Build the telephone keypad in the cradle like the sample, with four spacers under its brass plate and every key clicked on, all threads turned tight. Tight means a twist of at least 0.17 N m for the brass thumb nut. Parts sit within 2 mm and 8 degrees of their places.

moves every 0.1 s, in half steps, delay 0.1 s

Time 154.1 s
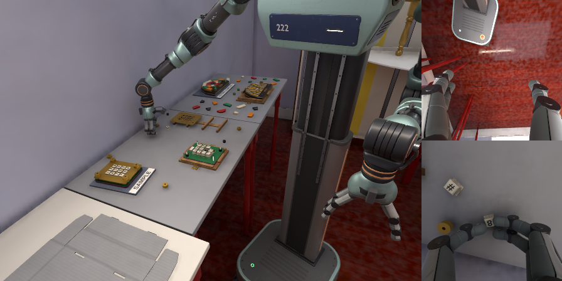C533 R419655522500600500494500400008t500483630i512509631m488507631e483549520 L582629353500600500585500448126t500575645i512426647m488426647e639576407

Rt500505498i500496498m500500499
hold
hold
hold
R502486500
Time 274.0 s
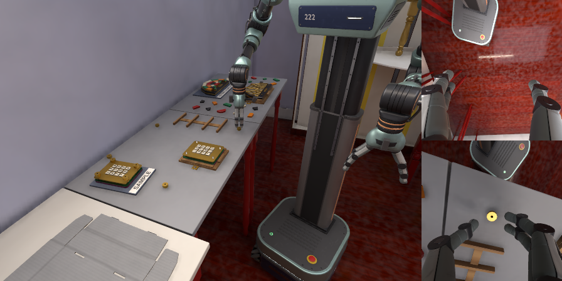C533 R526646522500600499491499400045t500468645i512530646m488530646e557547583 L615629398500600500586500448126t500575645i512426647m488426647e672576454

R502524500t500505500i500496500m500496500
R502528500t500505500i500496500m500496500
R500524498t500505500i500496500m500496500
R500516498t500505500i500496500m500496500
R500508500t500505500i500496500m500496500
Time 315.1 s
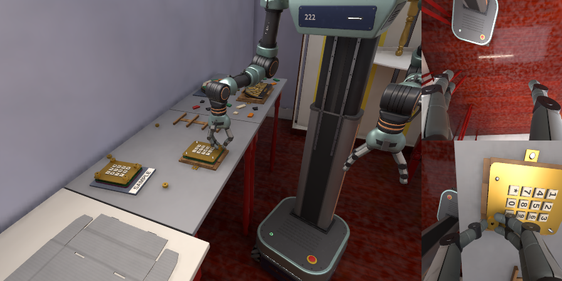C533 R502645470500600499404500529009t500485645i512512646m488511646e555581529 L616629398500600500586500448126t500575645i512426647m488426647e672576454

R500498500500554500500
R500498502500538500500
R500498502500514500500
hold
hold
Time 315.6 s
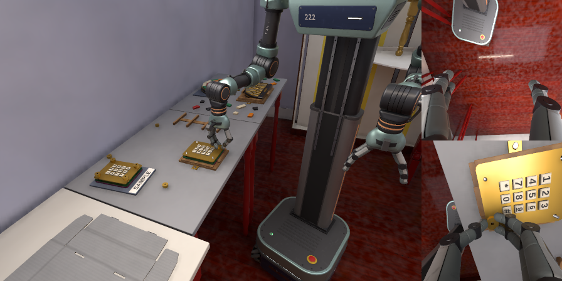C533 R502645470500600499415500553009t500485645i512512646m488511646e555581529 L615629398500600500586500448126t500575645i512426647m488426647e672576454

R499504504500542500500
R497508503500578500500
R497506505500558500500
hold
hold
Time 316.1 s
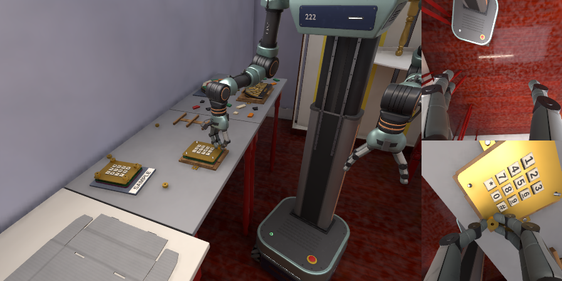C533 R502645470499600499440500580009t500485645i512511646m488512646e555581529 L616629398500600500586500448126t500575645i512426647m488426647e672576454

R499506506500502500500
hold
R499506506500508500500
R499506506500544498500
R499506506500574498500
R501506506500556498500
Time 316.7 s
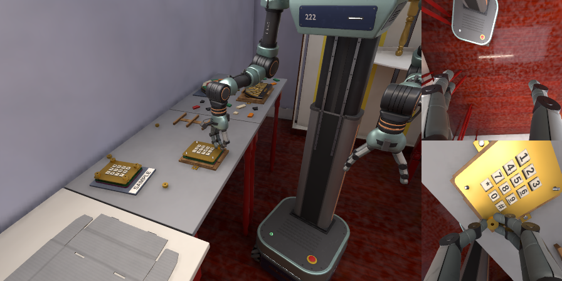C533 R502645470500600499452501588009t500485645i512511646m488512646e555581529 L616629398500600500586500448126t500575645i512426647m488426647e672576454

R501506506500522500500i500485493
hold
hold
R503506507500544498500
R503506507500580498500
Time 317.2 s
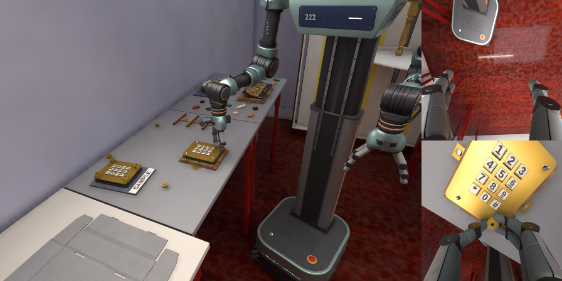C533 R501645470499600499479501598009t500485645i512510645m488512646e555581529 L616629398500600500586500448126t500575645i512426647m488426647e672576454

R503506507500560498500
hold
Rt500524487i500487494m500481491
hold
R503504505500508500500
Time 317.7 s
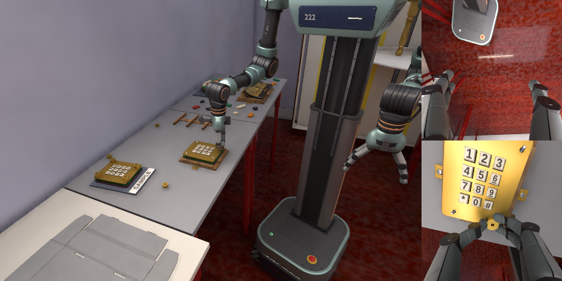C533 R501645470499600499513501599009t500485645i512510645m488513646e555581529 L616629398500600500586500448126t500575645i512426647m488426647e672576454

R503504505500544498500
R505504505500574498500
R507504506500556498500
Ri500492497m500478491
hold
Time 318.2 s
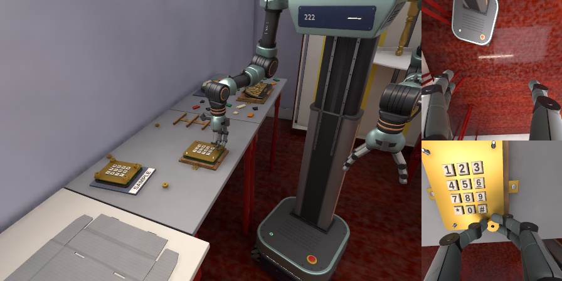C533 R501645470500600499548501588008t500486644i512506644m488515646e555581529 L615629398500600500586500448126t500575645i512426647m488426647e672576454

R508504502500502500500t500524487i500495498m500477490
hold
hold
R506500501500498500500t500518491i500496498m500482493
R506498499500494500500t500506497i500498499m500494498
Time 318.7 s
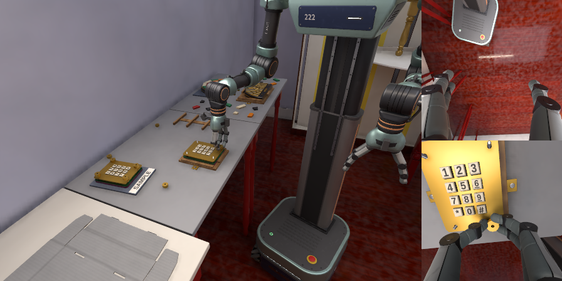C533 R501645470499600499550501587008t500486644i512506644m488515646e555581529 L615629398500600500586500448126t500575645i512426647m488426647e672576454

R506496499t500499500i500501500m500501500
Rt500498500i500502500m500502500
R504492499t500497500i500503500m500503500
R504488499t500496500i500504500m500504500
Rt500490500i500515501m500508500
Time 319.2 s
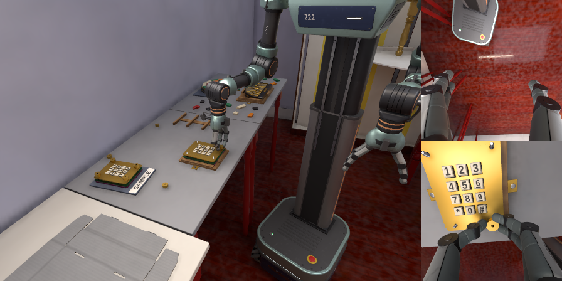C533 R501645470499600499547501588013t500483645i512509645m488518647e555581529 L615629398500600500586500448126t500575645i512426647m488426647e672576454

Rt500492501i500518501m500506500
Ri500518501
Ri500507501
R502498502i500500501
R502488502
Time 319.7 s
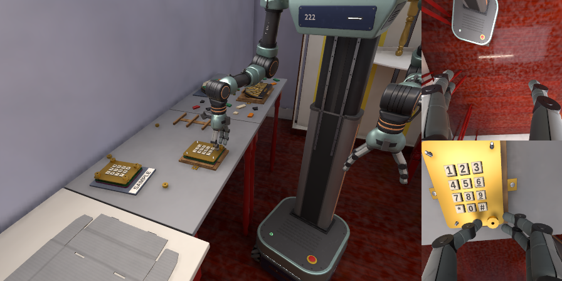C533 R501644470499600499547501588035t500474645i512528646m488525647e555581529 L615629398500600500586500448126t500575645i512426647m488426647e672576454

R502478502
R502474500
R502474500
R502484500
hold
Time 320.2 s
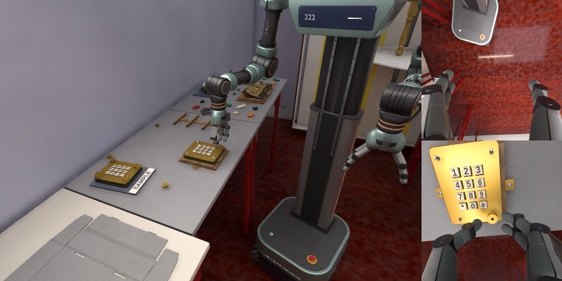C533 R502639470499600499547501588034t500474645i512525647m488525647e555581530 L615629398500600500586500448126t500575645i512426647m488426647e672576454

hold
B501500500
B509498500
R500498500 B523496499
B538494499
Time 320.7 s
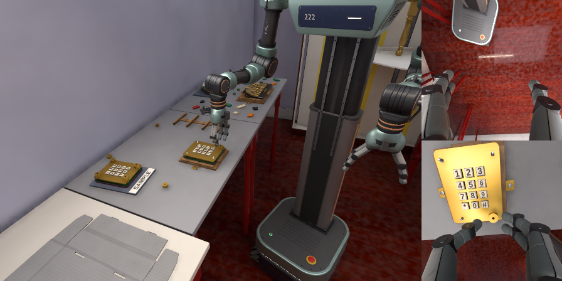C533 R499637469499600499547502588034t500474645i512525647m488525647e551581527 L613629397499600499586500448126t500575645i512426647m488426647e669576451

B548492499
B553491499
B550491499
B541493500
B528495500
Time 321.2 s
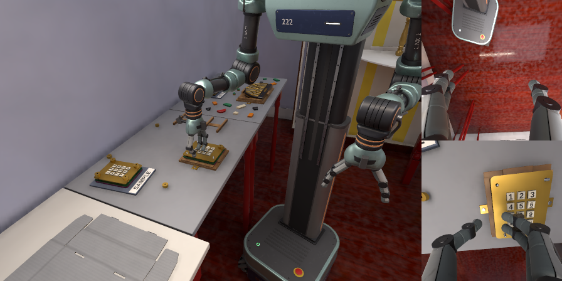C533 R475639451500600500548500588034t500474645i512525647m488525647e530581512 L589629378501600500586500448126t500575645i512426647m488426647e647576435

B512498500
hold
hold
hold
hold
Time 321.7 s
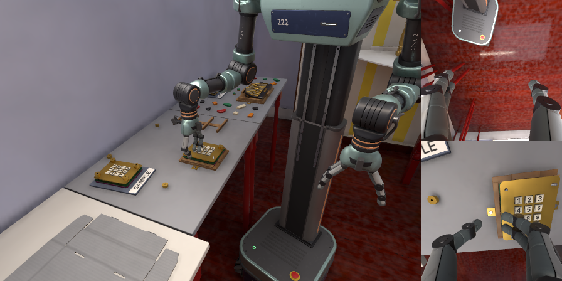C533 R475638451499600499548501588034t500474645i512525647m488525647e528581510 L589629379500600500586500448126t500575645i512426647m488426647e645575433

hold
hold
hold
hold
hold
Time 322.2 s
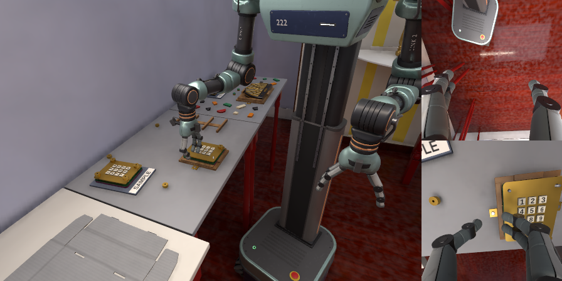C533 R474638450500600499548501588034t500474645i512525647m488525647e527581510 L587629377500600500586500448126t500575645i512426647m488426647e645576433

R497498495500484500500t500497500i500503500m500503500
R487500487500466500500t500494500i500505500m500506500
R479500477500442500500i500505500
R472500469502420500500
R469500466502404500500
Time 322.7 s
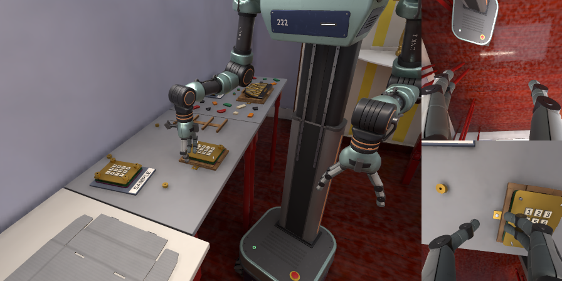C533 R471638446500600499516501599043t500469646i512529647m488530647e525581507 L588629378500600500586500448126t500575645i512426647m488426647e645576433

R467500466500400500500
R467498464500398500500
R467498464500398500500
R467498464500398502500
R467500464500398502500
